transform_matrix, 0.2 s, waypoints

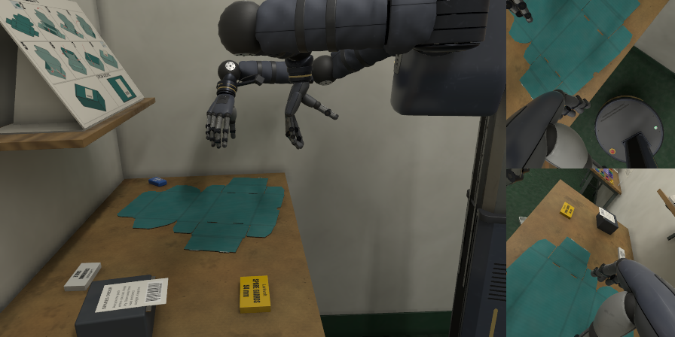R 591 -156 205, 0 2 -100, -7 100 2, 96, tips 15 -12 123, 21 106 124, 4 106 125, -13 107 122, -28 104 102. L 314 -98 254, -64 -2 -77, -77 -2 64, 96, tips 15 12 123, 21 -106 124, 4 -106 125, -13 -107 122, -28 -104 102. Base. Camera 174 928 487, 29 -91 -31, -96 -29 -4
right matrix: -0.998 -0.070 -0.003 0.591 -0.070 0.997 0.024 -0.156 0.001 0.024 -1.000 0.205; gripper: 0.096; thumb: 0.015 -0.012 0.123; index: 0.021 0.106 0.124; middle: 0.004 0.106 0.125; ring: -0.013 0.107 0.122; little: -0.028 0.104 0.102
left matrix: 0.031 -0.766 -0.642 0.314 -1.000 -0.023 -0.021 -0.098 0.001 0.642 -0.766 0.254; gripper: 0.096; thumb: 0.015 0.012 0.123; index: 0.021 -0.106 0.124; middle: 0.004 -0.106 0.125; ring: -0.013 -0.107 0.122; little: -0.028 -0.104 0.102
base: 0.000 0.000 0.000

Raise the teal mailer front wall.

right matrix: -0.998 -0.070 -0.003 0.592 -0.070 0.997 0.024 -0.156 0.001 0.024 -1.000 0.184
left matrix: 0.032 -0.766 -0.642 0.315 -0.999 -0.023 -0.021 -0.098 0.001 0.642 -0.766 0.234
